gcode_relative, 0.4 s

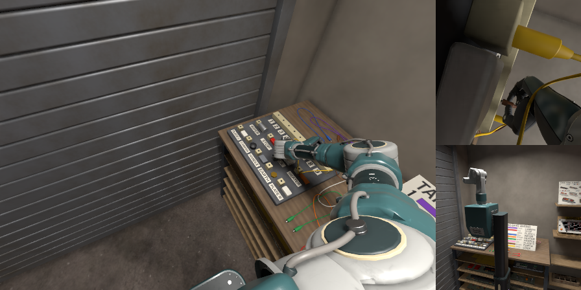R 345 -650 923, -70 -61 -37, 64 -77 6, 1, tips 15 35 106, 18 57 109, 6 46 63, -10 43 55, -22 42 50. Base. Head -25 52. Camera 120 -36 1593, 56 -26 -79, -42 -91 0

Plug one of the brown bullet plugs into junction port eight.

G91 G1 X0.5 Y0.7 Z-7.0 A0.0 B0.0 C0.0 S0.3
